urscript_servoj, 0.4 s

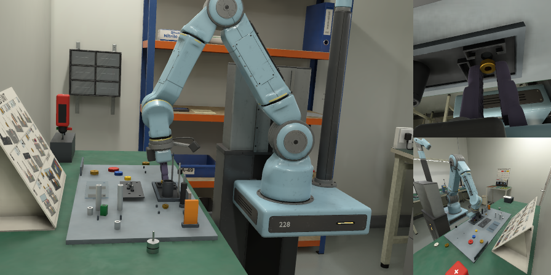R joints 100 28 8 129 -17 38 -6, 36 -354 40, 0 16 -99, -100 0 0, 14. Torso joints 496. Base. Camera 1244 -527 383, -96 23 -18, 22 97 6
servoj([1.7436, 0.4807, 0.1333, 2.2509, -0.2940, 0.6691, -0.1133])
rq_move(206)
set_torso([0.496])
set_base([0.000, 0.000, 0.0000])

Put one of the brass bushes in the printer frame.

servoj([1.7352, 0.5086, 0.1248, 2.2556, -0.2893, 0.6276, -0.0951])
rq_move(227)
set_base([0.000, 0.000, -0.0002])
